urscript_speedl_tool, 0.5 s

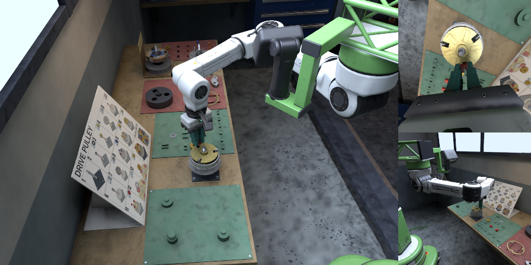R -37 788 809, 0 100 0, -81 0 -59, 15. Base. Camera 914, -3 68 73, 100 4 0

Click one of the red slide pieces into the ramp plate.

speedl(in_tool([-0.003, 0.000, 0.023, -0.01, 0.01, 0.00]), a=5)
rq_move(232)
set_base([0.000, 0.000, 0.000])
